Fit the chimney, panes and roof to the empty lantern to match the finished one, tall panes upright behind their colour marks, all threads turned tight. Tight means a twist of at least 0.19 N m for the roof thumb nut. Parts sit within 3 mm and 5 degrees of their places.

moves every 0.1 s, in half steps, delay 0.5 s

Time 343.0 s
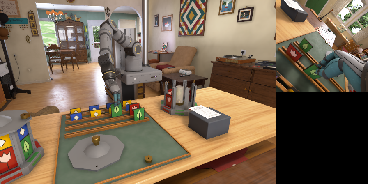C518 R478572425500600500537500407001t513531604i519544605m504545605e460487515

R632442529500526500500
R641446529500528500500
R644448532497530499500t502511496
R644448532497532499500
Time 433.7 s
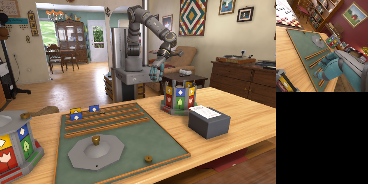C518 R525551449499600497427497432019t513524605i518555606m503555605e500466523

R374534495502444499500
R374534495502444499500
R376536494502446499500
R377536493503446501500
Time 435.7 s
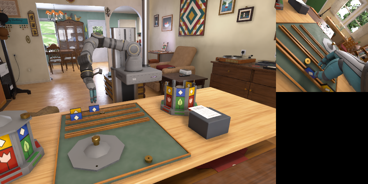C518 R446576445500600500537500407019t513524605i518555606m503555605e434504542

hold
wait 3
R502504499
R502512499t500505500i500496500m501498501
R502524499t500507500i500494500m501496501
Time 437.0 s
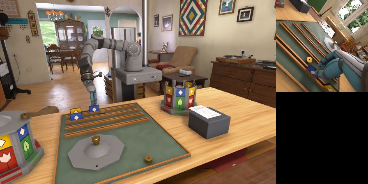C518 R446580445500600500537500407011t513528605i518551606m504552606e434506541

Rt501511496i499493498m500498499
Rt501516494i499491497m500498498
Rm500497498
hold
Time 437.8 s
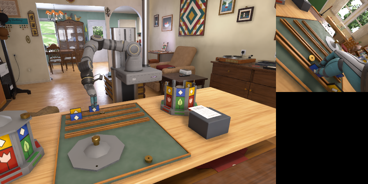C518 R446584445500600500537500407000t513533605i518545606m503546605e434508540

R502464499e500488509
R503442501
R513424498500502500500
R525416496500504500500
R550420492500506500500
R576432490500508500500
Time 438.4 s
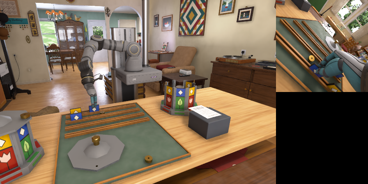C518 R446583445500600500537500407000t513533605i517545606m504546605e434508541

R605444486500512500500e543418478
R625454485500516500500e560408467
R639456487500518500500e578400460
R646458490500518500500e596396460
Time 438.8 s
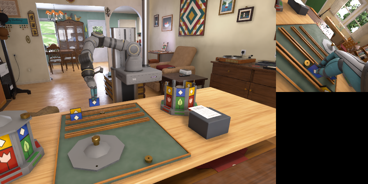C518 R448572444500600500536500407000t512533605i517545606m504546605e435502542

R648456496500518500500e611396463
R649456502499518498500e622402471
R649454509497520499500e628412482
R647452515497520499500t503514495
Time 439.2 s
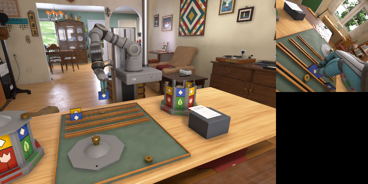C518 R463563443500600500529500404000t512533605i517545606m504546605e440490540

R646452522500520500500
R644452527500520500500
R642452535500520500500
R641452542499520498500
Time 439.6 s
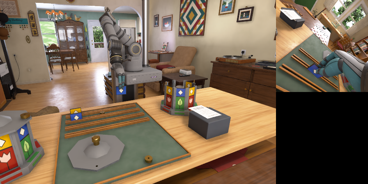C518 R486557442499600500520500402000t512533605i517545606m504546605e456474534

R637458553499520498500
R636464563499520498500e566482527
R631474572500520500500e554488522
R629482580500520500500e545494513
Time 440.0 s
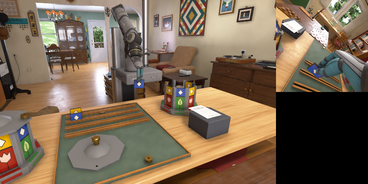C518 R508550446499600499510499401000t513533605i517545606m504546605e475463534

R626488584500520500500
R623494587500520500500
R614496583500518500500
R605498577500516500500
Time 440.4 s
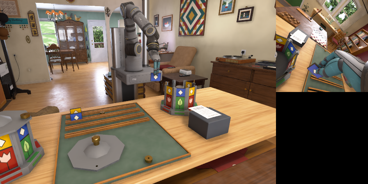C518 R529543454499600499499499400000t513533605i517545606m504546605e489459538

R587502565500514500500
R570506554499512498500t502514495m500497499
R549518538
R530530523500506500500e518518464
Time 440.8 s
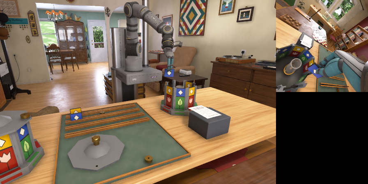C518 R548541467499600499489499401000t513533605i517545606m504546605e496458540

R515534512e511518465
R506532504
R502522499500500500500
R500512500
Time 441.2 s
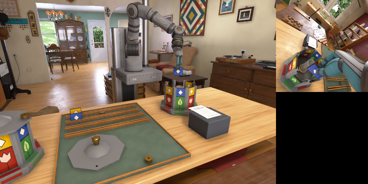C518 R562542478499600498481498402000t513533605i517545606m504547605e501460535

hold
hold
hold
hold
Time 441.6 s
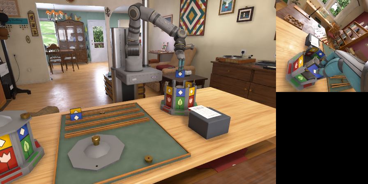C518 R565547480499600499479498402000t513533605i517545606m504547605e503462530

hold
R496498497
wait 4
R497504499495504498500
R496508502492506497500
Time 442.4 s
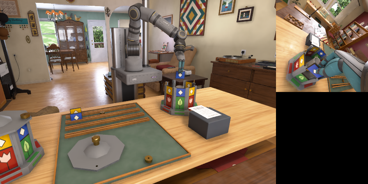C518 R565548480499600498479498402000t513533605i517545606m504547605e503463529

R496512502
R498512501
R497512499
R499512498500502500500
R499512498
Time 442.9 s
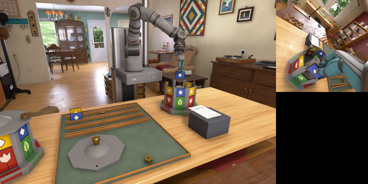C518 R564548480499600497479497402000t513533605i517545606m504547605e503463530

R500512500
hold
hold
R499502498
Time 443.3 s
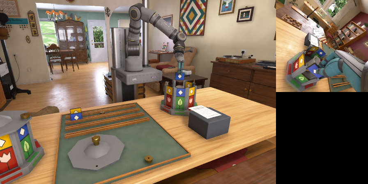C518 R564550480500600495477495403000t513533605i517545606m504547605e504463529

hold
hold
hold
R497504499
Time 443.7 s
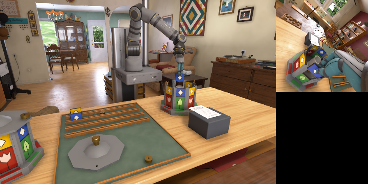C518 R564552480500600495476495403000t513533605i517545606m504547605e505464528

R497512499
R497526499
R499538498
R500544500
R500542500t502510497i500492497m500497499
R500536500t501503499i500497499m500499500
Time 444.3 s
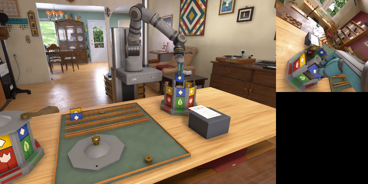C518 R564552480500600495476495403000t513533605i517545606m504547605e505464528

R499528498t500499500i500501500m500501500
Rt500499500i499502500m500502500
Rt500499500i499502500m500502500
Rt500498500i500502500m500503500
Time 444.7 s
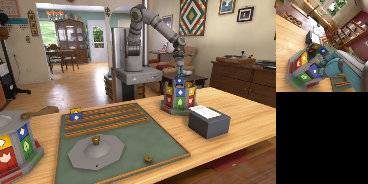C518 R564557480500600495476495403000t513533605i517545606m504547605e506466525

Rt500495500i500507500m500506500
Rt500493499i501508499m500506499
hold
Rt500497500i501503500m500502500
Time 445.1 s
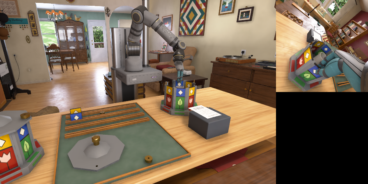C518 R564562480500600495476495403004t513531605i517547606m504548606e508468523

Rt500499500
R498494501
R498486501
R498470501
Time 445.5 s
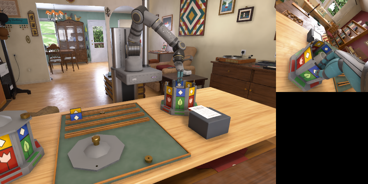C518 R564562480500600495476495403013t513527605i517552606m504553605e508468522

R499456498
R499446498e481480525
R499444498
R499452498
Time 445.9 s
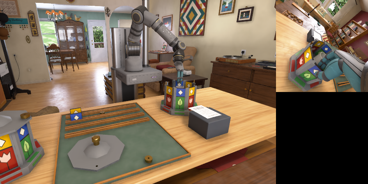C518 R564562480500600495476495403018t513524604i518555606m504555605e508468522

R499464498
R499478498
R500488500
hold
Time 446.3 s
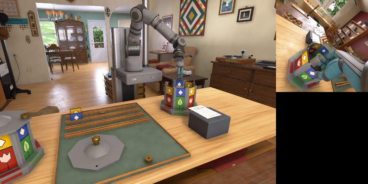C518 R564556480500600495476495403018t513524604i518555606m504555605e506465526

hold
hold
B500499500
B501493500
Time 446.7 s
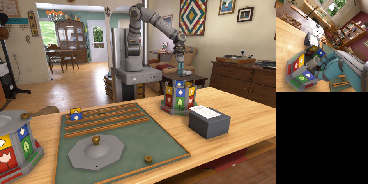C518 R564550480500600495476495403018t513524604i518555606m504555605e504463529

B502482500
B503469499
B504457499
B506446499
B507439499
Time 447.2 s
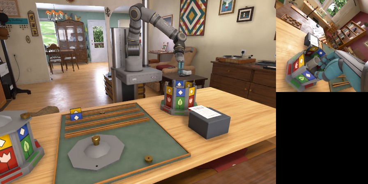C518 R564550480500600495476495403018t513524604i518555606m504555605e504463529

B507434499
B507432499
B507433499
B507437499
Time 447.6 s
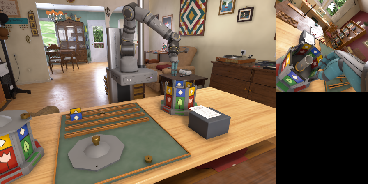C518 R552550473500600495476495403018t513524604i518555606m504555605e494463524

B506444499
B505452499
B504464499
B503476499
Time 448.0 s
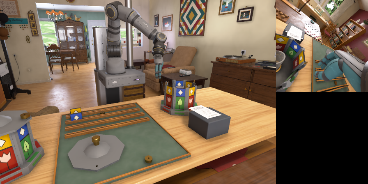C518 R528550460500600495476495403018t513524604i518555606m504555605e471463511

R503500501
hold
hold
hold
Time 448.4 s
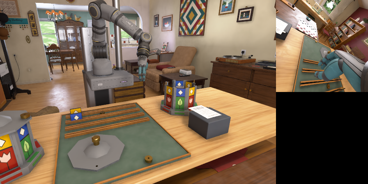C518 R508550449500600495475495403018t513524604i518555606m504555605e451463499

hold
R492502493500498500500
R486504487500496500500
R472508472500492500500
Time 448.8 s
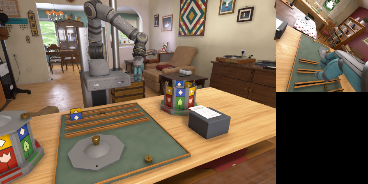C518 R505550447500600495475495403018t513524604i518555606m504555605e445463496

R458510457502488499500
R439516439503484501500
R421522426503478501500
R403530417503474501500
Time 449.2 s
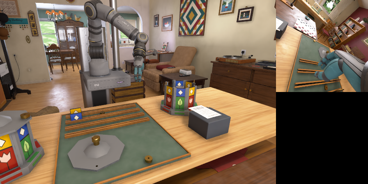C518 R505550446500600495476495403018t513524604i518555606m504555605e445463496

R389534415503470501500e448502495
R376540420503468501500
R367542429503466501500
R359544444503466501500
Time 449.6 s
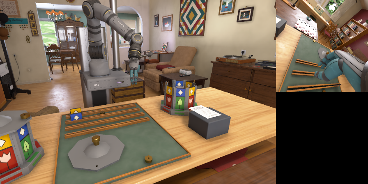C518 R499552440500600496482496402018t513524604i518555606m504555605e443462497

R355546458503466501500
R351546473503466501500
R350544485502466499500
R354542501502468499500
